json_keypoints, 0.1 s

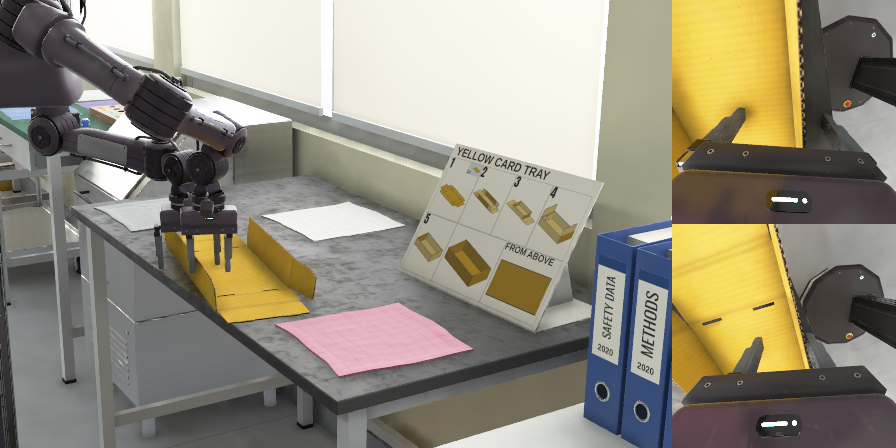R 379 -112 851, -1 0 -100, -100 -3 1, 61. L 338 46 814, 2 0 -100, -100 -2 -2, 110. Base. Camera 342 -2146 1523, 14 95 -28, 99 -14 0
{"right": {"points": [380.3, -112.4, 971.4, 419.6, -111.1, 851.1, 339.1, -113.3, 851.7]}, "left": {"points": [335.2, 46.0, 933.5, 273.0, 44.4, 812.0, 402.9, 47.3, 815.0]}, "base": [0.0, 0.0, 0.000]}

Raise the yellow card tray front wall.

{"right": {"points": [370.2, -112.6, 978.7, 409.4, -111.1, 858.5, 329.2, -113.0, 859.0]}, "left": {"points": [334.6, 46.1, 928.1, 268.9, 45.1, 808.5, 398.9, 47.3, 807.8]}}
